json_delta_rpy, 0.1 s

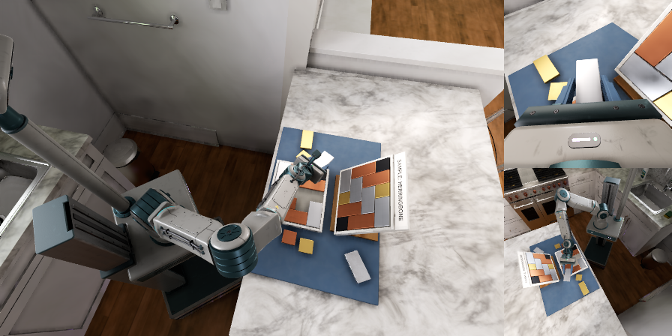R 682 -67 89, 78 25 -57, 30 -95 0, 48. Base. Camera 242 -425 988, 19 45 -87, 89 -46 -4

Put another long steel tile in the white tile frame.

{"arm": {"position": {"x": -17.0, "y": -3.6, "z": -1.3}, "rotation": {"roll": 0.0, "pitch": 0.0, "yaw": 3.9}, "grip": 0.33}}
